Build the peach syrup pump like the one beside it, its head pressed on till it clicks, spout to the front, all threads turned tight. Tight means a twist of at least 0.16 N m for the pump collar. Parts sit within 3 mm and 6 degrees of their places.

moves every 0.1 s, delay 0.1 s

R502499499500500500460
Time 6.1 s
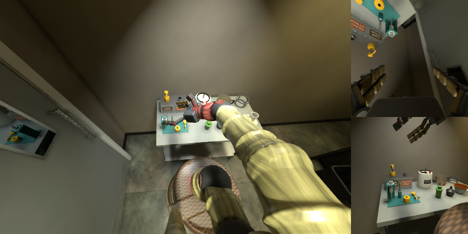C556 R496631343427557538449491415132e538540227

R501501501504497497460
R499504504510492491460
R498509507516485485500
R498513510521480480460
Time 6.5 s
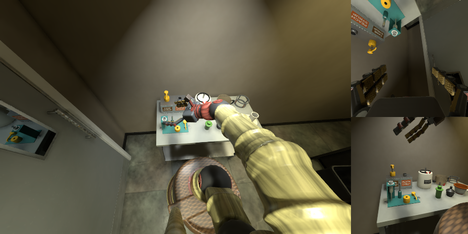C556 R495634346431562536464514408117e540540229

R497514512523477478460
R496514511523476477460
R497515511522475477460
R497514510521474478460
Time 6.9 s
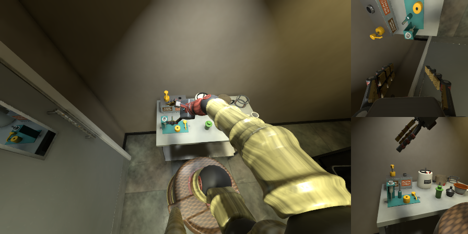C556 R493641350439571535505547412085e544540235

R497514511520473478465
R497515511519472478500
R496516512518471478500
R496517512516470478500
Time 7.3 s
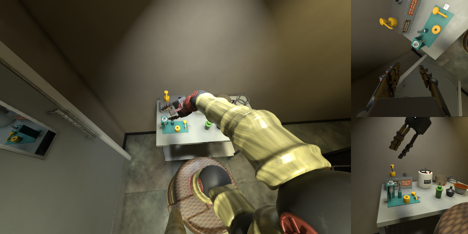C556 R491648355451581532557558441049e545540245

R496518513514469478500
R495519514512468478500
R494523515509467478500
R494526517506467478500
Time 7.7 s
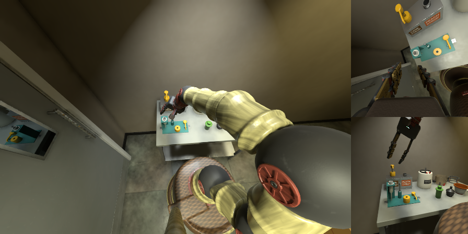C556 R488658362465590526592539489050e542539261

R493529519502469478500
R492531521498472480500
R492531521494476482500
R492530520492482484500
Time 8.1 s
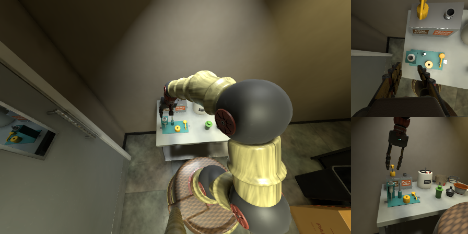C556 R484673372489599509594508534050e531542285

R494525516493487488500
R497518510495491493500
R499509505497495496500
R500503503499497498500
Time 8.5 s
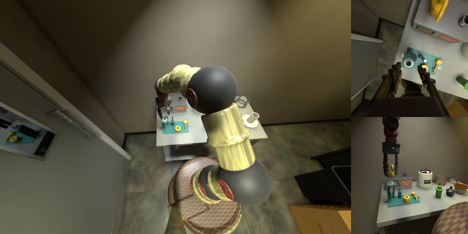C556 R483681375499600500590501544050e523548299

R501501501500498499500
hold
hold
hold
